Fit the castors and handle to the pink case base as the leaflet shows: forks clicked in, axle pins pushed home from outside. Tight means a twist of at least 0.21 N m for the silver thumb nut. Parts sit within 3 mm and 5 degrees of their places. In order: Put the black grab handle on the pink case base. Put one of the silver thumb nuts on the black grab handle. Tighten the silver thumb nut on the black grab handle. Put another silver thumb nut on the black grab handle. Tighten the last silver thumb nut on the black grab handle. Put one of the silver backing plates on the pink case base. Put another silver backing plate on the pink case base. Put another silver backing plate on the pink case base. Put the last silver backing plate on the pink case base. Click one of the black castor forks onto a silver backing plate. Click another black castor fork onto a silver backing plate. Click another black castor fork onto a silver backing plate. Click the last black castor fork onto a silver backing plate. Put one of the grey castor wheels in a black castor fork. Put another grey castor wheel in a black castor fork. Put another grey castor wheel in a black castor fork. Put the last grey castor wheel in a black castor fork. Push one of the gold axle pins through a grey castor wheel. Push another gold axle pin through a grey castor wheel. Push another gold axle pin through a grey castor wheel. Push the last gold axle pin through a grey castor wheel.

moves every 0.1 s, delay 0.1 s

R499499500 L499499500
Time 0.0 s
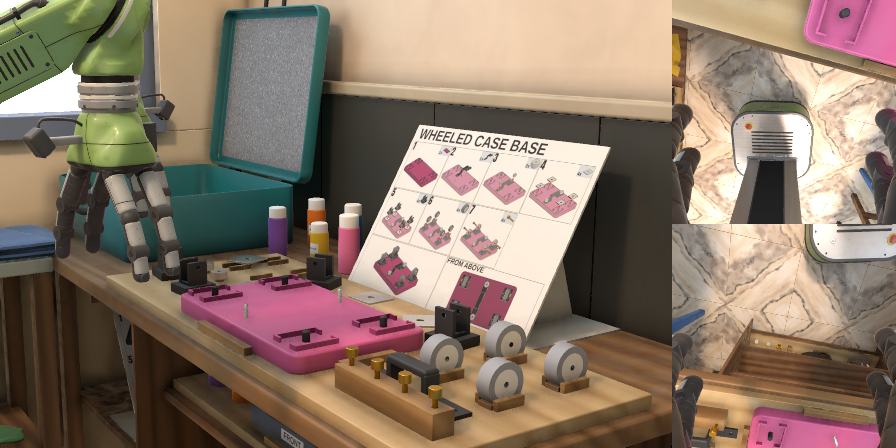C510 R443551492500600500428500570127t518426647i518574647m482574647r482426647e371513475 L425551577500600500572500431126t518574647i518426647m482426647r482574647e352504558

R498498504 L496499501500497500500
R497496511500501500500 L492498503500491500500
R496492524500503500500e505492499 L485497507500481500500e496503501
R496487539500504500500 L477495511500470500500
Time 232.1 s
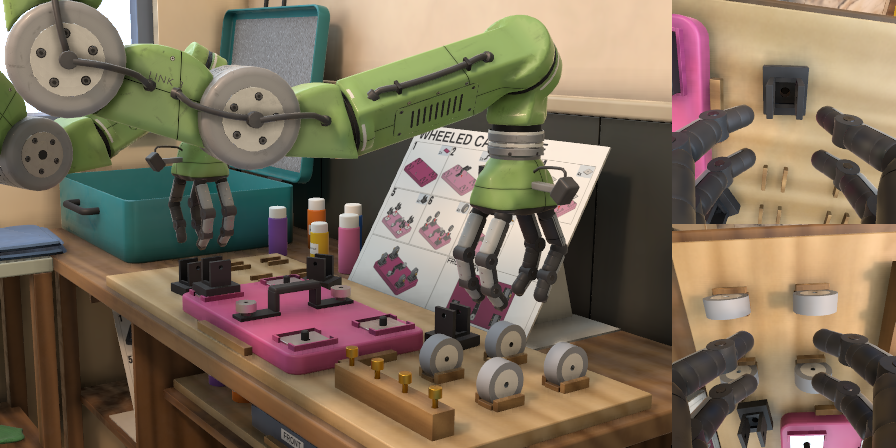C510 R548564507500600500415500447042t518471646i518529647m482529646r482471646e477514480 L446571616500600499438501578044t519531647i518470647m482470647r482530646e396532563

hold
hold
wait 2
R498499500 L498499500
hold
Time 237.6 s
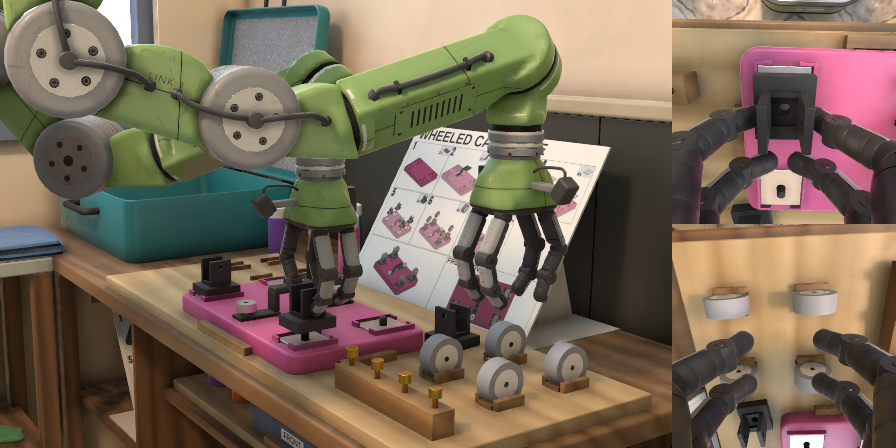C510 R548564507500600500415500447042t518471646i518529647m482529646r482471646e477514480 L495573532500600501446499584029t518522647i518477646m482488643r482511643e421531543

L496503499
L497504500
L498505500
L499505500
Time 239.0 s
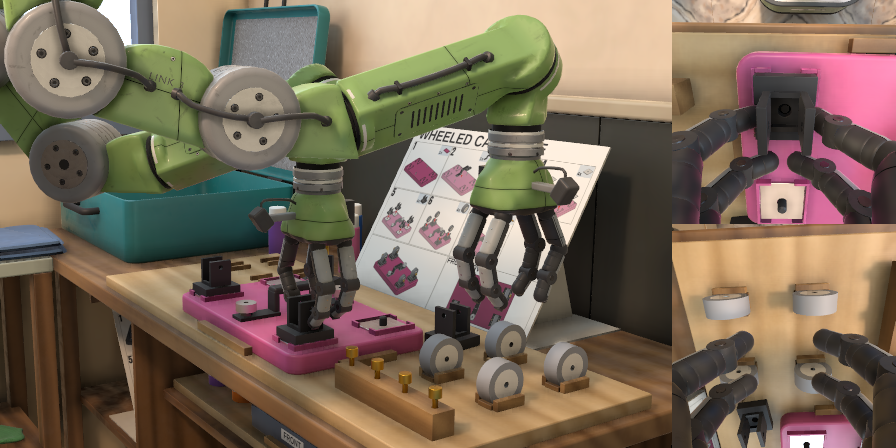C510 R548564507500600500415500447042t518471646i518529647m482529646r482471646e477514480 L494577532500600500447499585029t518522646i518478646m482489643r482510643e420532543

L498511500t500494499i499508498m500497501r500503501
L498512501
L498511501i499506499m500498500
hold
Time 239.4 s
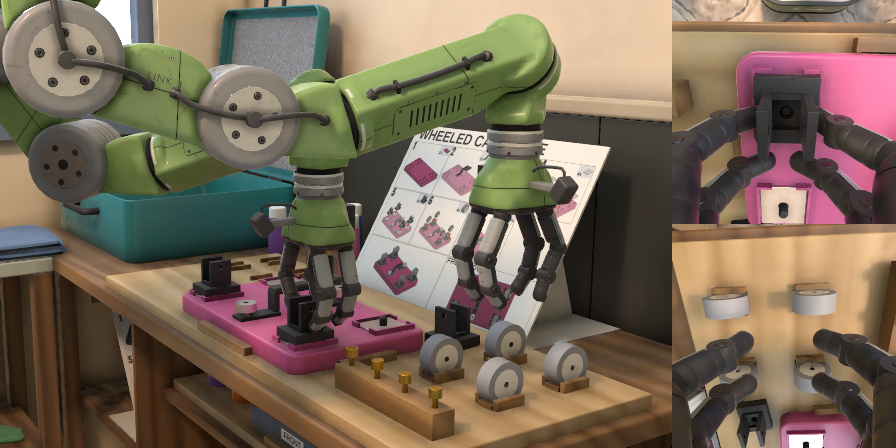C510 R548564507500600500415500447042t518471646i518529647m482529646r482471646e477514480 L494579532500600500447500585029t518523646i518479645m482486644r482512644e420532543

L498510501
L497507501t500493499r500501501
L497501501
L498497501501500499500r500501500
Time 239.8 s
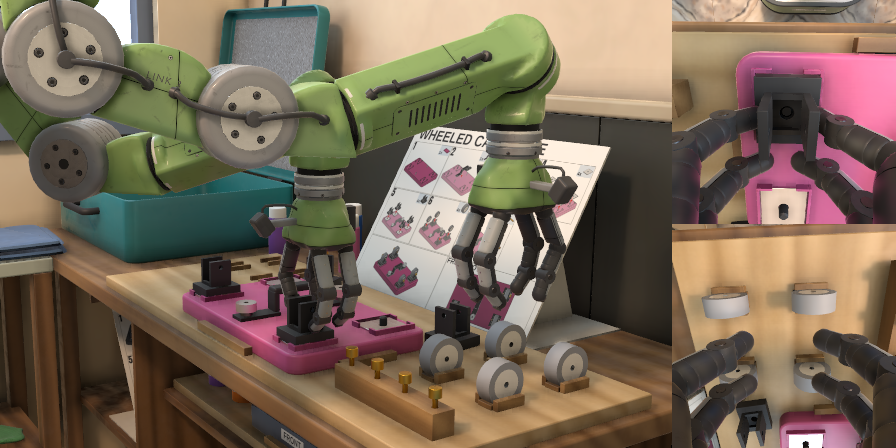C510 R548564507500600500415500447042t518471646i518529647m482529646r482471646e477514480 L494579532500600500447500585029t518524646i518479645m482485644r482513644e420532543

L498494500
L498493500
L498494500
Lt500495498i500509498
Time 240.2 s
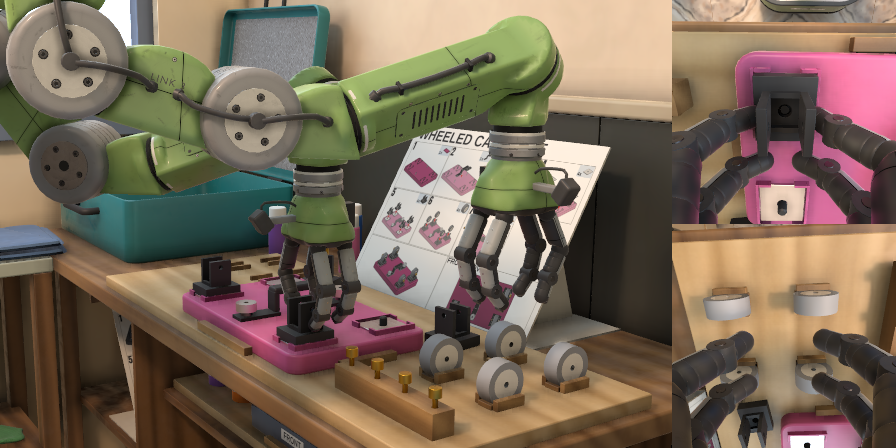C510 R548564507500600500415500447042t518471646i518529647m482529646r482471646e477514480 L494578532500600501447499585030t518523647i518477646m482485644r482514644e419533543

hold
hold
L499499500
L499501501
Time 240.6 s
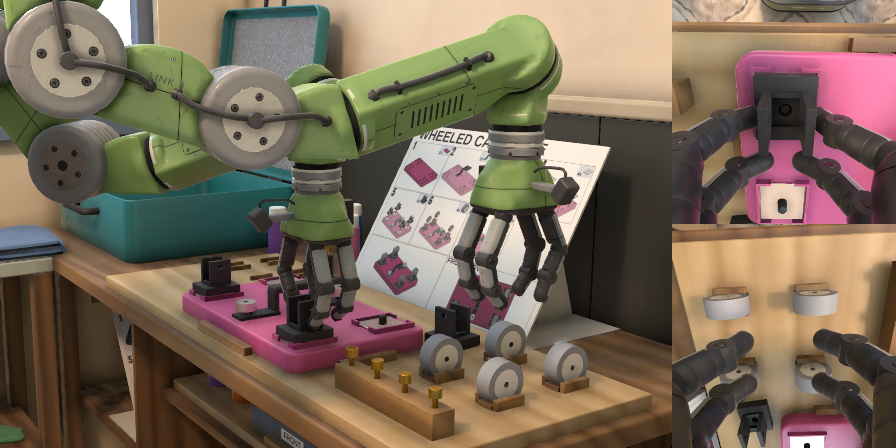C510 R548564507500600500415500447042t518471646i518529647m482529646r482471646e477514480 L494577532501600501447500585030t518524647i518478647m482485644r482514644e419533542

L499502501
L499502500
L498503500
L498504501
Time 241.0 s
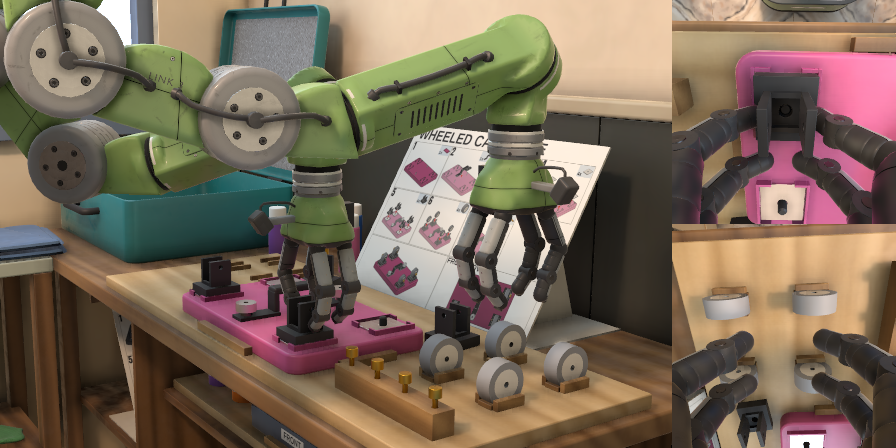C510 R548564507500600500415500447042t518471646i518529647m482529646r482471646e477514480 L494578532501600501447500585030t518524647i518478646m482485644r482514644e419533542

L499508501
L498512501
L498513501
L497513502i500505499
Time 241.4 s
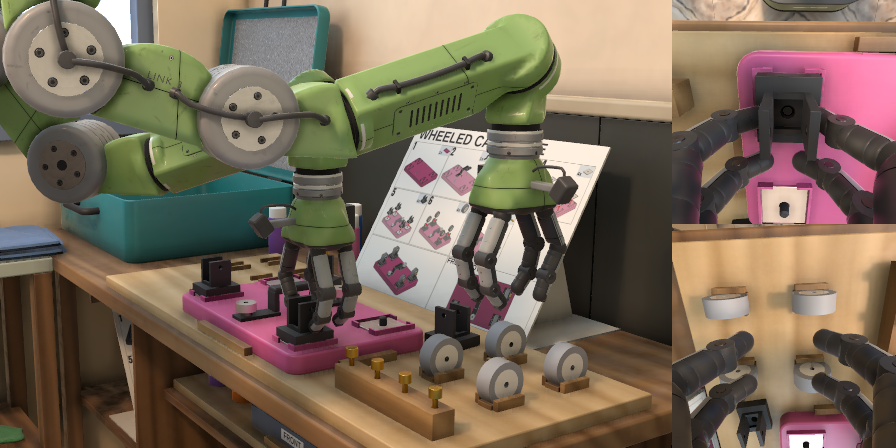C510 R548564507500600500415500447042t518471646i518529647m482529646r482471646e477514480 L494579532501600500447500585029t518525646i518480645m482485644r482514644e419533543

L497513502
L497512502
L497506502
L497499502
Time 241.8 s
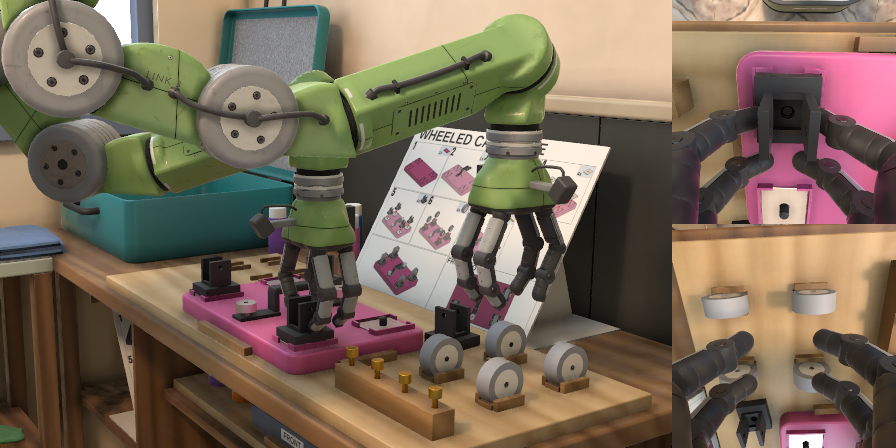C510 R548564507500600500415500447042t518471646i518529647m482529646r482471646e477514480 L494579532500600500447500585030t518524646i518479644m482485644r482514644e420532543

L497495501
L498492500
L498493500
hold
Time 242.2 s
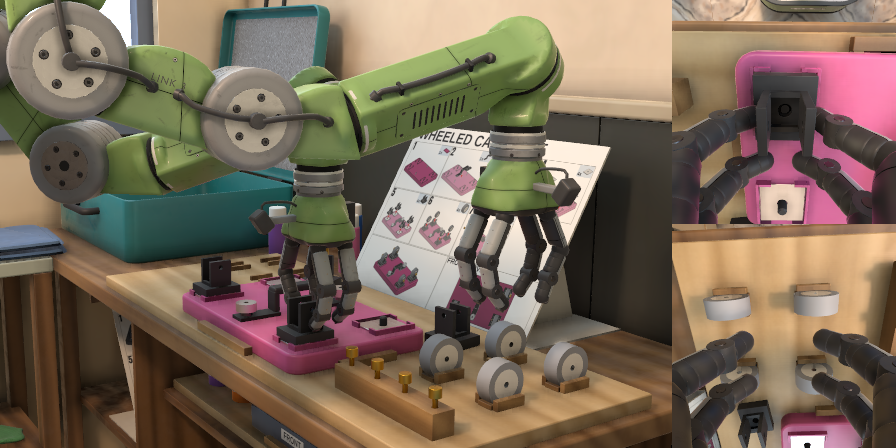C510 R549564507500600500415500447042t518471646i518529647m482529646r482471646e477514480 L494578532500600501447500585030t518523647i518478646m482485644r482514644e419533543

hold
Li500509498
Lt500496499i500506498
L499499500t500499500i500502500
Lt500501500i500499500
Li500498500m500498500r500502500
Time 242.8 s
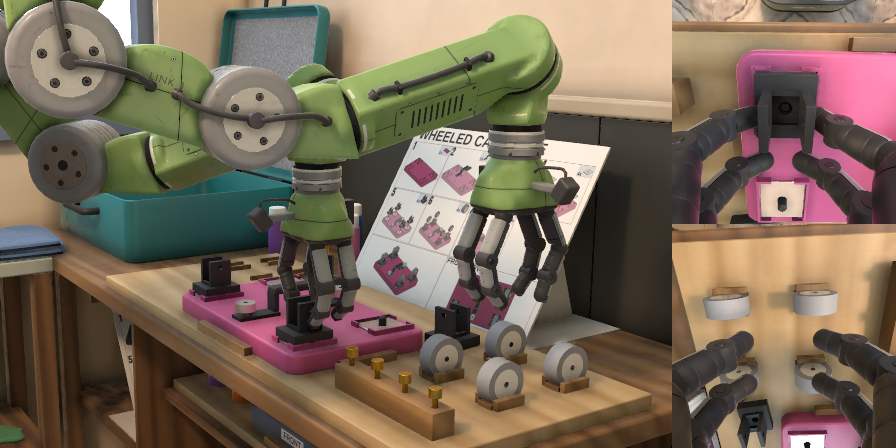C510 R548564507500600500415500447042t518471646i518529647m482529646r482471646e477514480 L494577532501600501447500585032t518525647i518477647m482485644r482514644e419532542

Lt500501499i500497499m500497500r500503500
L499495501t500502499m500496500r500504500
L499488501t500505500i500494500m500492501r500508501
L498478500m500490501r500511501
L498471502500501500500m500491502r500510502
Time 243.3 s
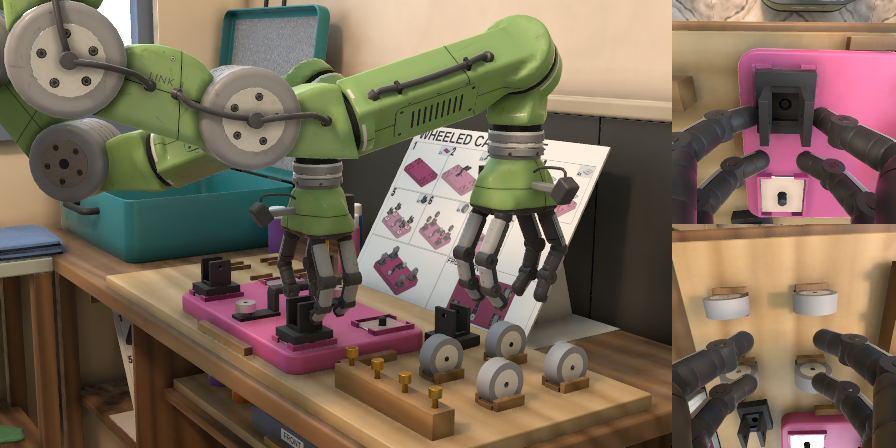C510 R548564507500600500415500447042t518471646i518529647m482529646r482471646e477514480 L494575532500600501447500585038t518527646i518474646m482480645r482519645e420532542

L499468509500503500500m500494501
L500472520500507501500m500496501r500504501
L501483537500512501500
L501496552500517501500
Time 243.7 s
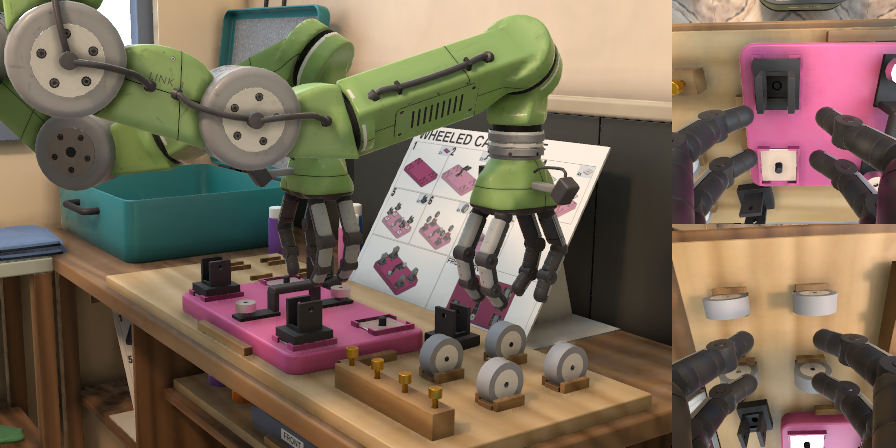C510 R548564507500600500415500447042t518471646i518529647m482529646r482471646e477514480 L494564534501600501449500586044t518530647i518470646m482472646r482528646e422528544

L501505562500521500500
L502507565500522500500
L502508565501522500500
L502507565501522500500
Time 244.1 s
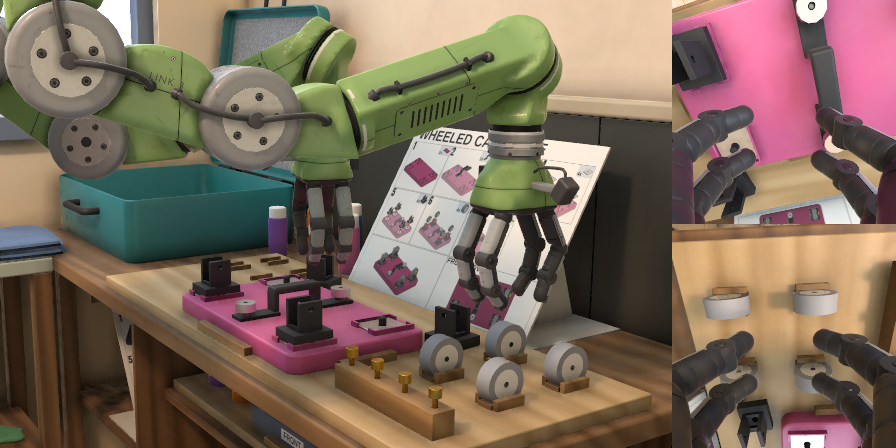C510 R548564507500600500415500447042t518471646i518529647m482529646r482471646e477514480 L495564559500600500476500597044t518530647i518470646m482470646r482530647e422526552

L502507565501522500500
L502507565501522499500
L502507565500522499500
L502507565500522499500
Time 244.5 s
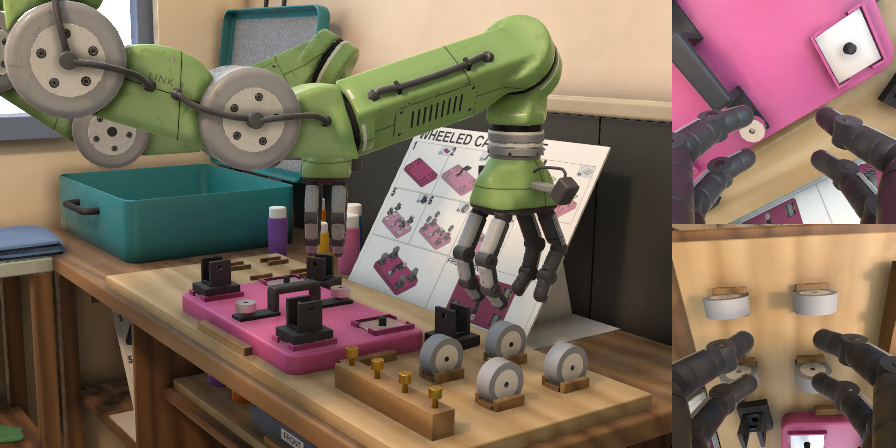C510 R548564507500600500415500447042t518471646i518529647m482529646r482471646e477514480 L496567586500600500508500600044t518530647i518470646m482470646r482530647e425524562

L502507563501521499500
L501507558501519499500
L501504542501514499500
L500502526501509499500
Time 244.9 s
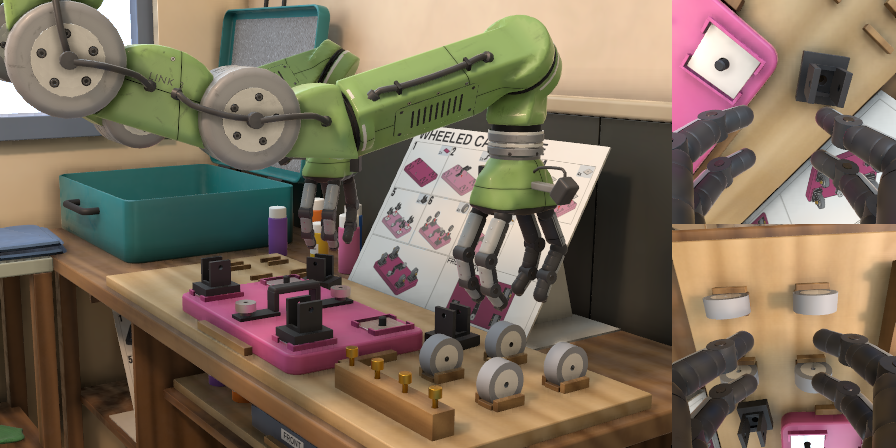C510 R548564507500600500415500447042t518471646i518529647m482529646r482471646e476514480 L497570612500600499537501593044t518530647i518470646m482470646r482530647e430518575

L500500511
L500498503501502499500
L499499499
L499500499501500500500
